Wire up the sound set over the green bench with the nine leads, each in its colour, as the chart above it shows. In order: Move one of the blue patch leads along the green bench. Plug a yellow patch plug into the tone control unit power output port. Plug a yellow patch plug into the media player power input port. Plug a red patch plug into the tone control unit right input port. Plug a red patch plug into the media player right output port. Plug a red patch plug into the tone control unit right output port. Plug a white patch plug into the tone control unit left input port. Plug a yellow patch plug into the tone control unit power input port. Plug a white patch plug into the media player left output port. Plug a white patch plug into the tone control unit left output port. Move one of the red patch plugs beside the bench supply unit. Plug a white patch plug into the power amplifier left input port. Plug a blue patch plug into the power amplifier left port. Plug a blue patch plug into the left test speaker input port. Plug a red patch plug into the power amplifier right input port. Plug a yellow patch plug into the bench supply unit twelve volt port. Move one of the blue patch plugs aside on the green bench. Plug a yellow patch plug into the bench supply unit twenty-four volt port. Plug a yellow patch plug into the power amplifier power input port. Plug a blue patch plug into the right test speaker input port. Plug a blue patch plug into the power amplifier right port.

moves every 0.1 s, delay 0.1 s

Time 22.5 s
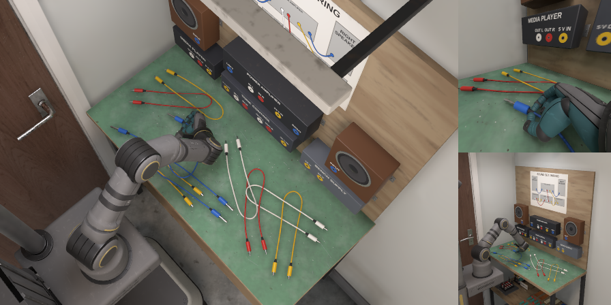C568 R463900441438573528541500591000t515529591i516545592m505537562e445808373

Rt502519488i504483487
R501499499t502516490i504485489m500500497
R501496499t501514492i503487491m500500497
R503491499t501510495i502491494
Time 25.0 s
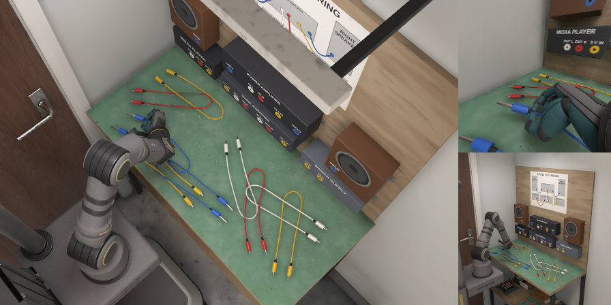C568 R432893441440573533548500588000t514531590i516544592m505538552e429794366

R488509500500501500500
R494512499
R498514500
R500513500
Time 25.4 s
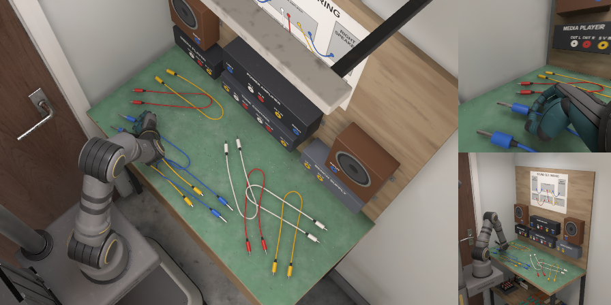C568 R426896441441573534549500587000t514531590i516544592m505538552e427795368

R501509500t501505498i500496497m500499502
Rt501498500i499505499m500498506
Rt501493502i499510500m500500506
Rt501492502i499510500m500500505
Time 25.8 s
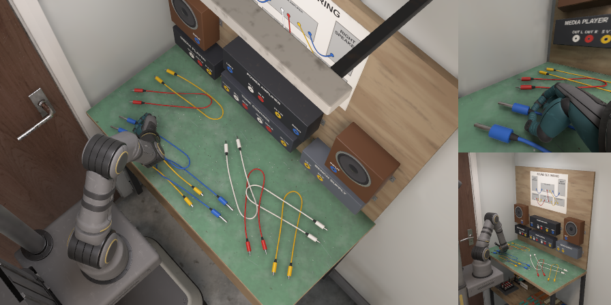C568 R426900441441573534549500587000t514531590i516545592m505537554e427797371

Rt500493501i499508500
Rt499495500i499503500m500500504
Rt499496499
R501498499m500500503
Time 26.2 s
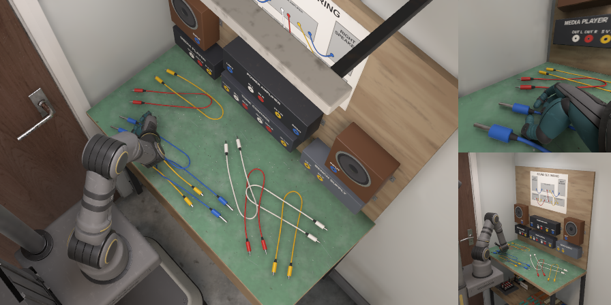C568 R426900441441573534549500587009t515524591i515555591m505537559e427797371

R505492497t499499499m500500502
R510485495t500502499i501498499m500500501
R512482493t500505499i501496499m500500498
R511483494t500501500i500499500m500501500
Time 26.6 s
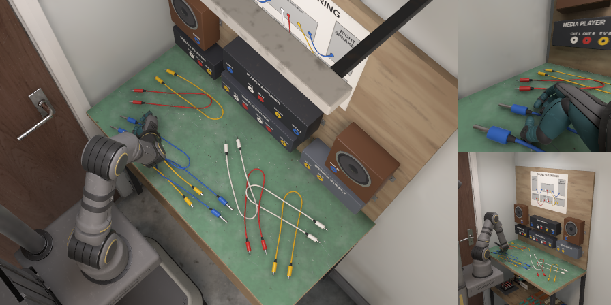C568 R427897440441573534549500587012t514522590i515555591m505536562e428795369

R507489496t500502500i500497500m500500499
Rt500500501i499502501m500500501
hold
hold
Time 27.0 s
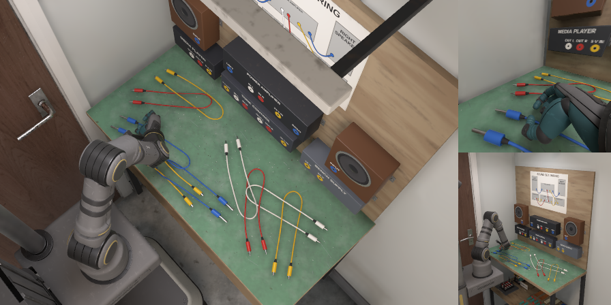C568 R430893439441573534549500587008t514525590i515552591m505537561e427793365

R497494507i500501500
R494489515500501500500
R495483526
R500482534500502500500
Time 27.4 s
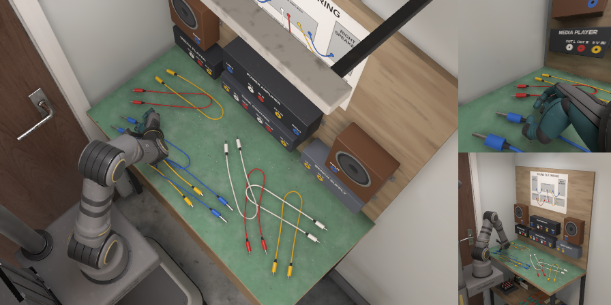C568 R429892441441573534550500587009t514524591i515555592m505537562e427792365

R515485541500502500500
R529491544500503500500
R541495544
R546498543501503500500e517525524
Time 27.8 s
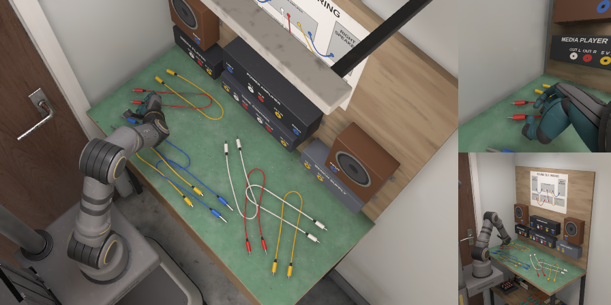C568 R432887454442573535552501586009t514524591i515555592m505537562e428795368

R548499542
R547500541501503500500
R545500539
R541502536500503500500
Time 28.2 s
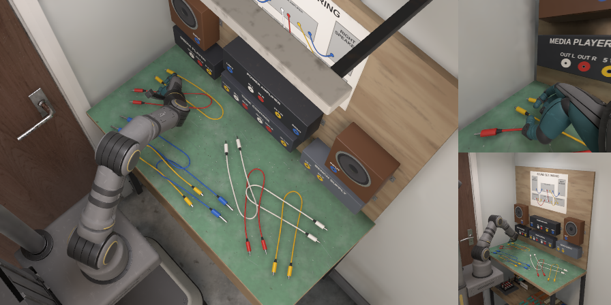C568 R448886470442573536554500584009t514524591i515555592m505537562e434804376

R529509530
R517516523
R506518514
R500516507
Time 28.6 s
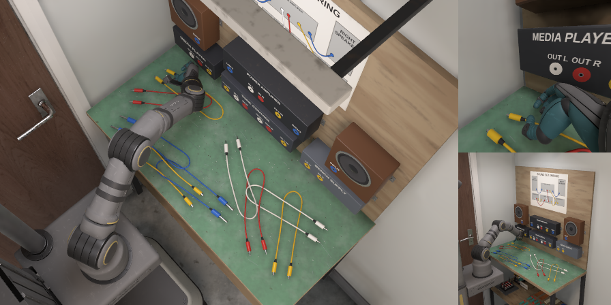C568 R459889481443573537555501583009t514524591i515555592m505537562e438816383

R498510503
R499506501
hold
hold
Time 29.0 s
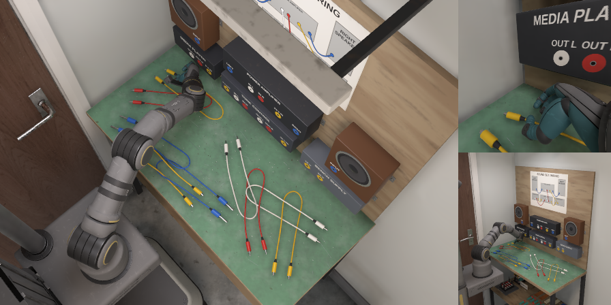C568 R459893483443573538556501583009t514524591i515555592m505537562e439820385

R500500499
hold
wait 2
R496504503
R491509507500501500500
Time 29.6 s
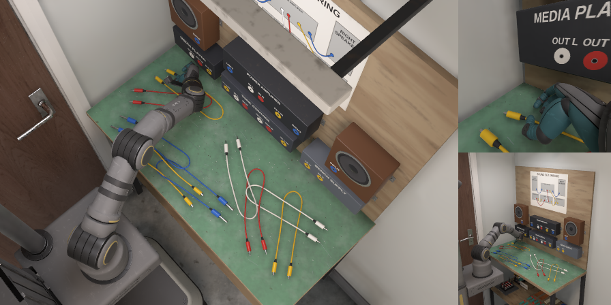C568 R459894483443573538556500583009t514524591i515555592m505537562e439820385

R490513508
R492512505
R496511503
R498509501
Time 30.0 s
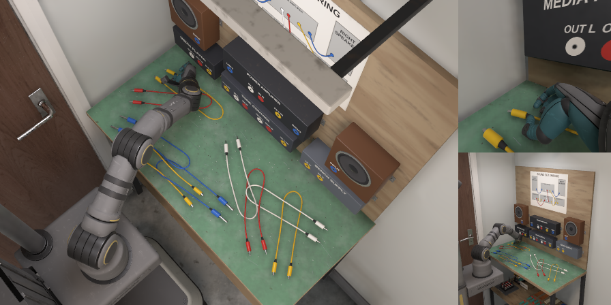C568 R456898486443573538557501583009t514524591i515555592m505537562e438823387

R499507500
hold
hold
Rt500502500i500497500
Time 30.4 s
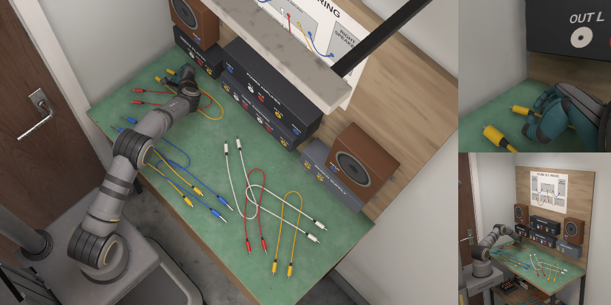C568 R455900486444573538556500583009t515525590i515555591m505537562e438825387

Rt500505500i500495500
hold
Ri500495500
Ri500496500
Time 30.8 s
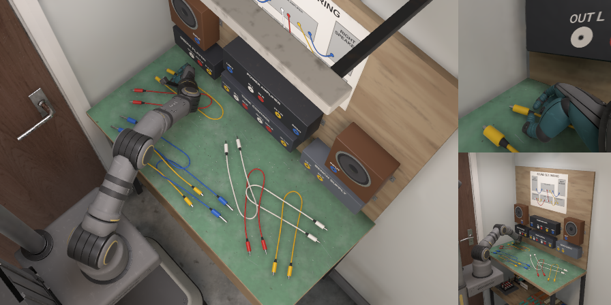C568 R455900486444573538557500582005t515527590i515552591m505537562e438825387

Ri500496500
Rt499496500i500496500
Ri500496500
Ri500496500
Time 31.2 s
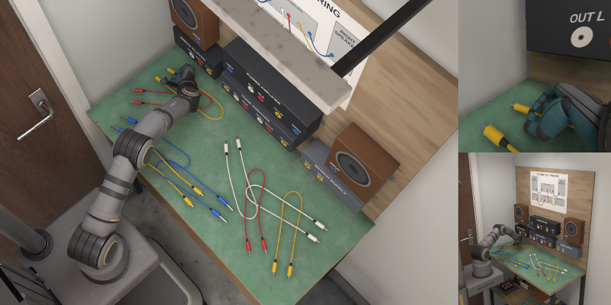C568 R455900486444573538557500582000t515529590i515547591m505537562e438825387

Ri500496500
Ri500496500
Ri500496500
Rt500506498i501495497m500500499
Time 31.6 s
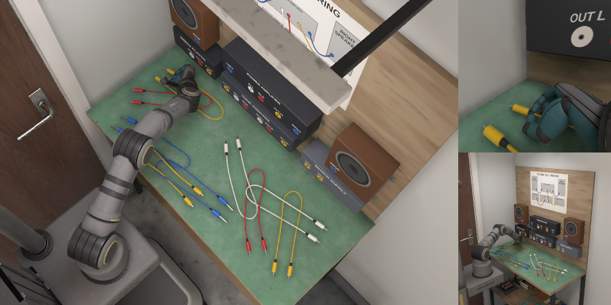C568 R455900486444573538557500582001t515527590i516543591m505537562e438825387

Rt501513495i502490493m500500497
R500500499t502519490i504485488
R502497499m500500497
R503492499t502519490m500500497
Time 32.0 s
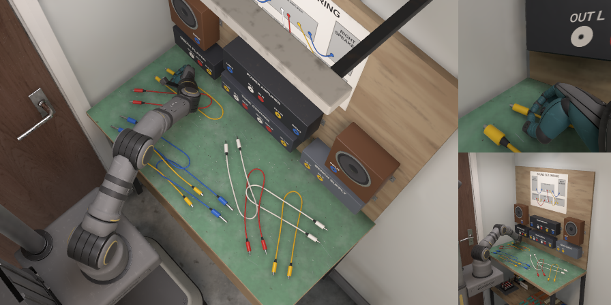C568 R455900486444573538556500583000t515528590i516542591m505537560e438825387

R504485498t502518491
R505481497t501513493i503488491m500500497
R504485497t501510496i502491494
Rt501510495m500500498
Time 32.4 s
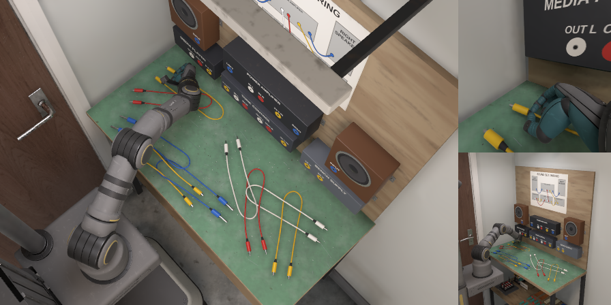C568 R456896486444573538557500582000t515529591i516542592m505537557e438822386

Rm500500498
Rm500500498
hold
R501499498501500500500
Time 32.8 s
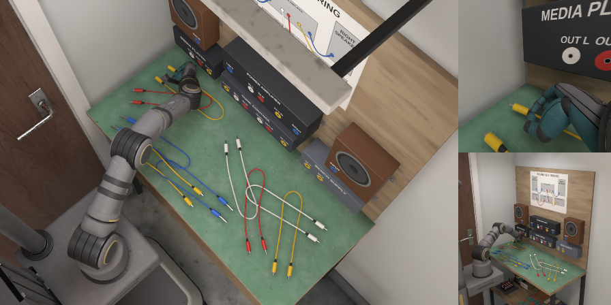C568 R457894485444573538557501582000t515529591i516542592m506537554e437821386

R505496493503502500500m500501499
R509492485505505501500
R513487476508509501500
R515485470510511500500
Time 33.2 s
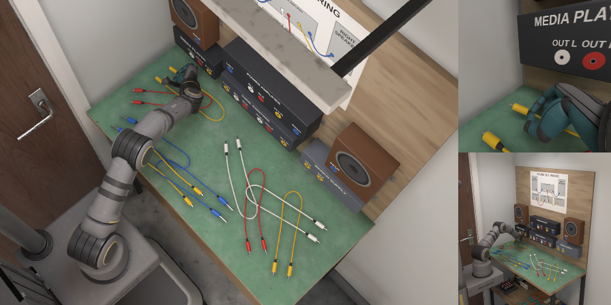C568 R459893483445571543559498580000t515529591i516542592m506538553e439819384

R515485469511514500500
R514487470512516499500
R513488474513517498500t501512494i502489492
R512490477513518497500t502514493i503487491
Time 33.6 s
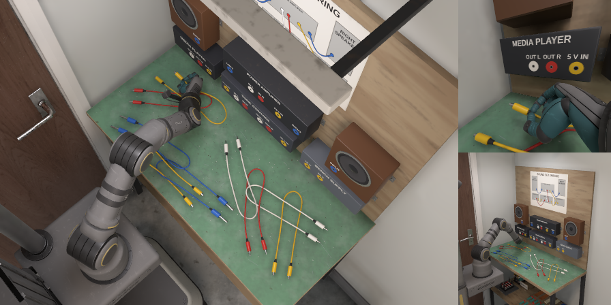C568 R464887473454564561572487568000t515529591i516542592m506538553e440809377

R512490478513519497500t502515491i503486489
R511490478512519496500t502517490i503484488
R511489477509519496500t502519488i504483486
R511489479505519497500i504483486
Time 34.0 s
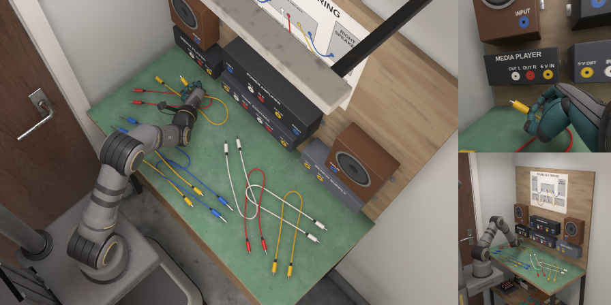C568 R468884465472555579584475547000t515529591i516542592m506538553e435805376

R508491483500520500500t502519488
R506493487495520502500
R505493490493521504500
R504493491492521505500
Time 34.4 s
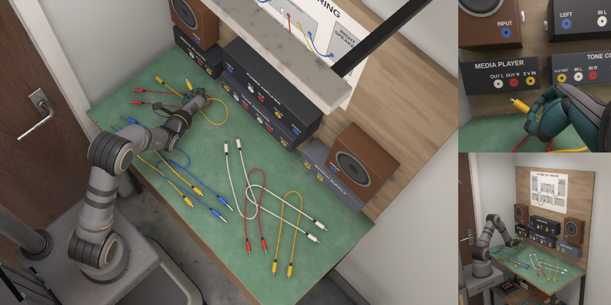C568 R472881460492556583593474526000t515530591i516542592m506538553e430800374

R504493491492521506500
R504494490492520506500
R505493490492520507500e475494498
R505493490493520507500
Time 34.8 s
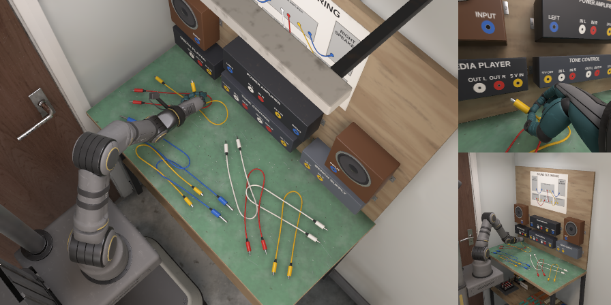C568 R474879456508563577598482504000t515530591i516542592m506538553e422797372

R505492491493520508500
R506492490494520508500
R506492490494520509500
R506493489495521509500
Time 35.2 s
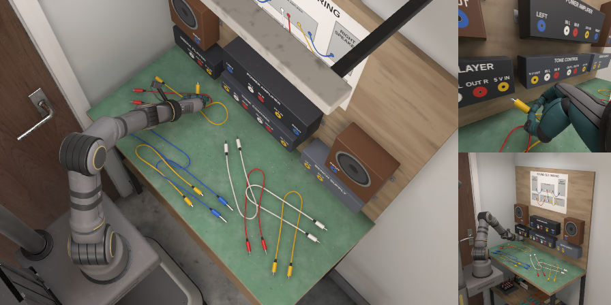C568 R476876452520570568598491481000t515530591i516542592m506538553e415795372

R506493489495521509500
R507494489496521509500
R507493489496520510500t502515491i503486489
R507493488497520510500t501511495i502490493m500500499
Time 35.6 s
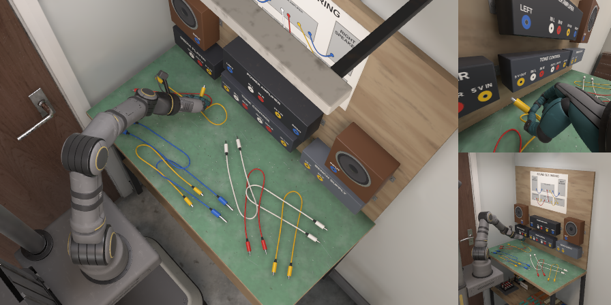C568 R479874448528576558590499457000t515530591i516542592m506538553e416795371

R507493488498520510500t501509496i502491494
R507494489499520510500
R506495491499519510500t501510495
R506495493499517509500
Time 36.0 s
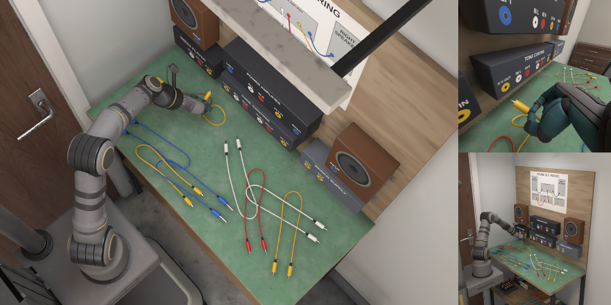C568 R481872445531581550579507439000t514529591i516542592m506538552e419795372

R507496496500513507500
R510496499500509505500
R512499502
R512500505500502501500
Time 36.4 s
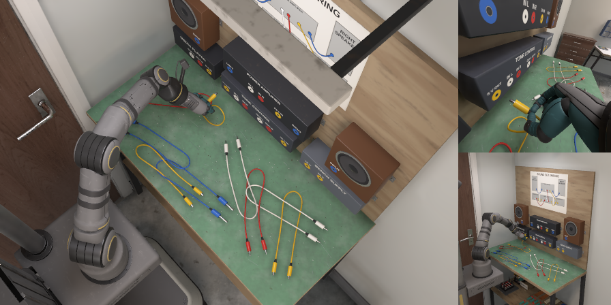C568 R483871443532584544565514426000t514529591i516542592m506538552e422798373

R510500506
R507500504
hold
R502500500
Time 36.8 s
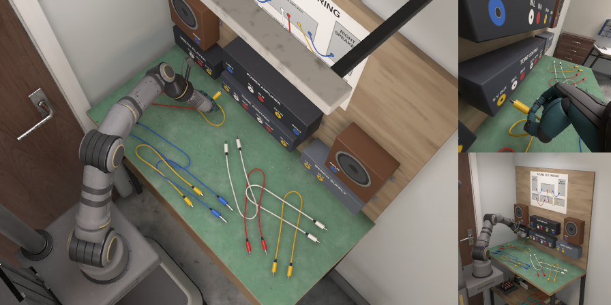C568 R486871445532584543565514425000t514529591i516542592m506538552e424800376

hold
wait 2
R502502501499500502500
R503504502498500503500
R504505503497500504500
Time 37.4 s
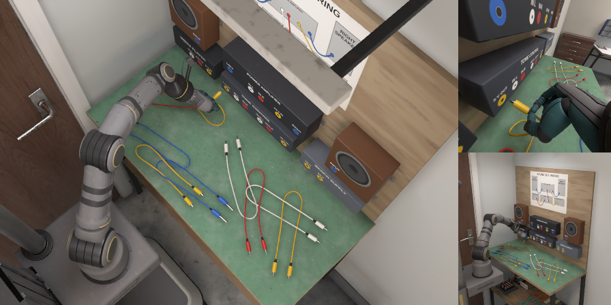C568 R487871445532585543565514425000t514529591i516542592m506538552e425800376

R504504502
R503503501499499502500
hold
R501501500499500501500
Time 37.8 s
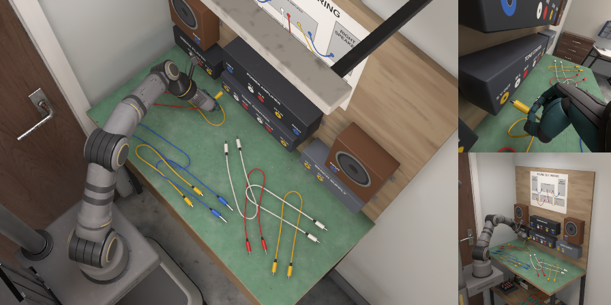C568 R488873446528587541564514425000t514529591i516542592m506538552e427802377

R501500500
hold
hold
hold
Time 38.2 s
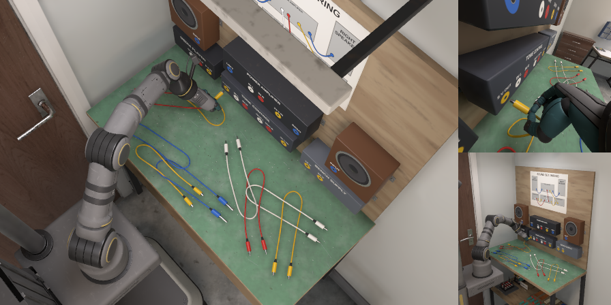C568 R488873446528587540564514425000t514529591i516542592m506538552e427803378

R503500501501500500500
R505500503
R505500504
R504499503500500501500
R503498502498500502500
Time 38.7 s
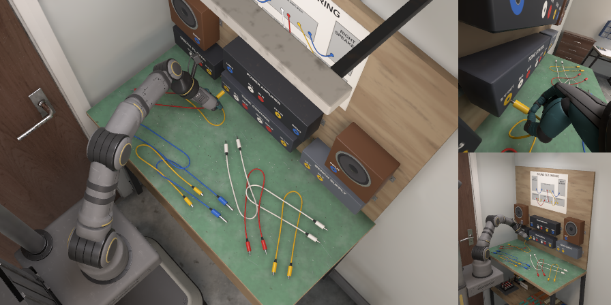C568 R489873447528587540564515425000t514529591i516542592m506538552e428804378

R503497501496500504500
R502496500494500506500
R502495501493500508500
R502495501493500508500t502512494i503489492m500500501
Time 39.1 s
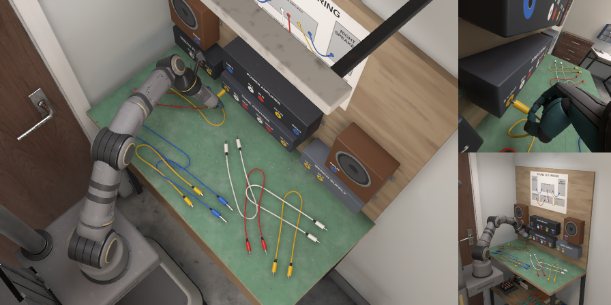C568 R490872447523590536563514424000t514529591i516542592m506538552e430806380

R503495501493500508500t502514493i503487491
R502496500495500506500t502515491i503486489
R502497500497500504500t503517490i504485488e510508501
R503498501500500501500t503519489i504483486
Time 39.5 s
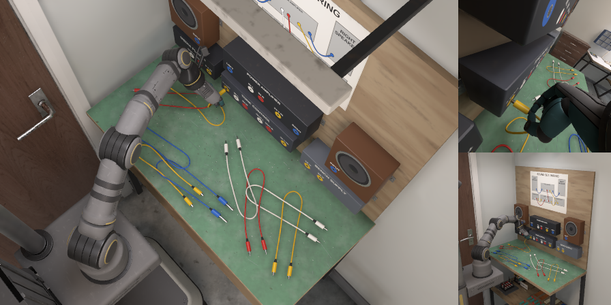C568 R489871448515595529562513423000t514529591i516542592m506538553e433811382

R503499501503500497500t503519488i504483485
R504500502506500493500
R503500503508500491500t503519488
R504500503509500490500
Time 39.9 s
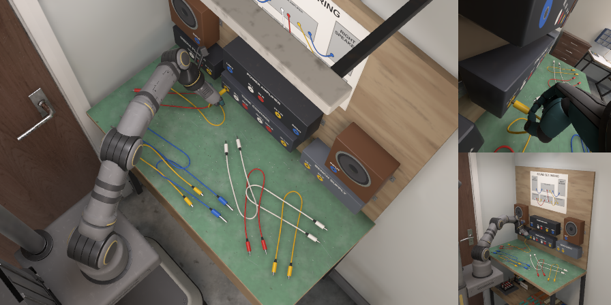C568 R490871448519593532562514423000t514530591i516542592m506538553e434810381

R504500504509500490500
R504500504508499490500
R505500505507499492500
R506500506
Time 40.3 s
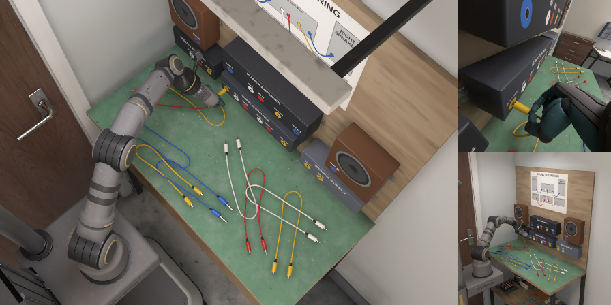C568 R490871449529587541564514425000t513530591i516542592m506538553e431806379

R507499508502500497500
hold
hold
R504499502
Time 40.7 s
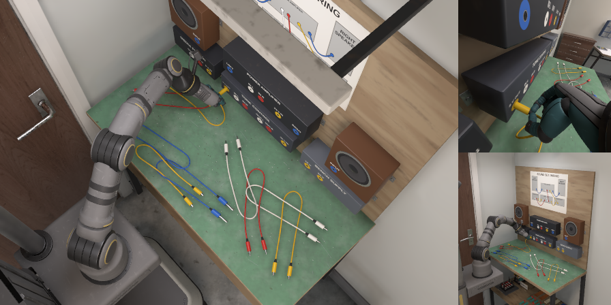C568 R491871450532585542564514425000t513530591i516543592m506538553e430806379

R502498499500499501500
R501498498496500506500
R500498497492500510500
R499499498492500510500
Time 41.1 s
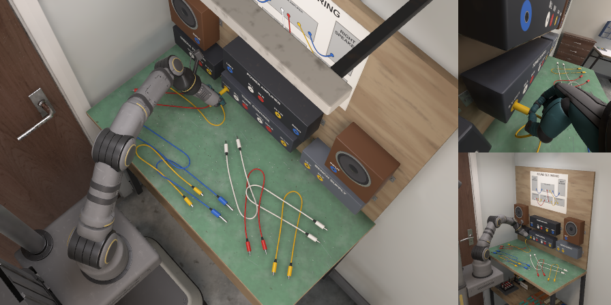C568 R491871449529587540564514424000t513530591i516543592m506538553e430805379

hold
Rt504517489i504483486
Rt504518489
Rt504519488i505482485
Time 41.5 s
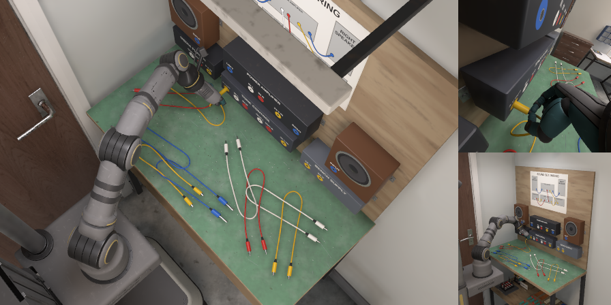C568 R491871449522591535563514424000t514530591i516542592m506538553e433808380

Ri504483485
Rt503513492i503489490m500500502
Rt501503498i500502497m500499504
Rt501495499i499511499m500498507
Rt501493500i499513500m500499507
Rt500492501i498512501
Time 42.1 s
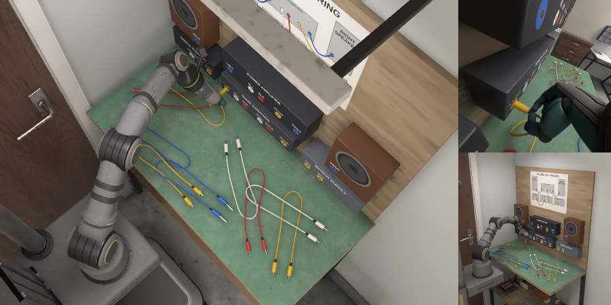C568 R491871449522591535563514424000t514530590i516545590m506537556e433808380

Rt500496501i499505501m500501503
Rt500499500
R501498499t500501500i500499500
R500491497
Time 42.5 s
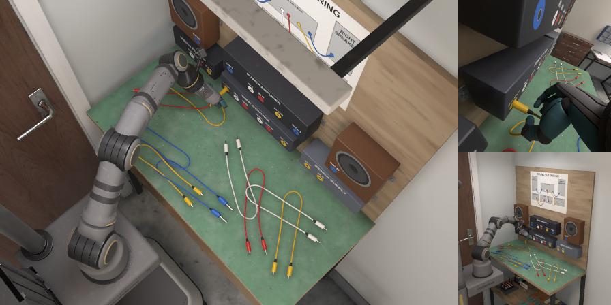C568 R491871449523591535563514424011t515523591i514556592m506537562e433808380

R497483494
R490480486501500498500
R482481478501500495500
R472488469501500492500
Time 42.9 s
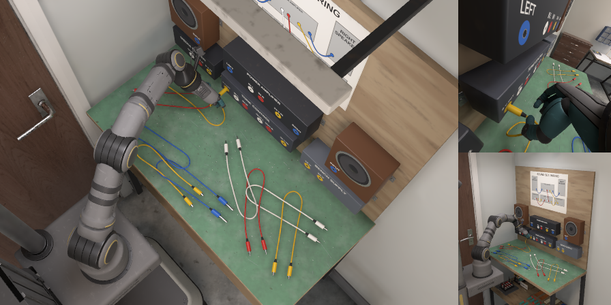C568 R489866446524590536563514424010t514524591i514555592m506537562e432805378

R465494462502500489500
R461499457503500488500
R459500455503499488500
R460501455503499488500
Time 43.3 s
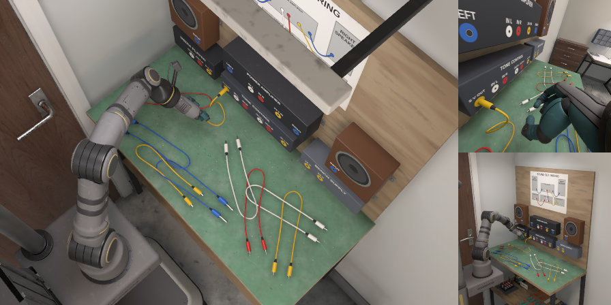C568 R477863433535585539565508425010t514524591i514555592m506537562e423792366

R462501457504499489500
R466501462504500490500
R471501467503500491500
R477501474502500493500
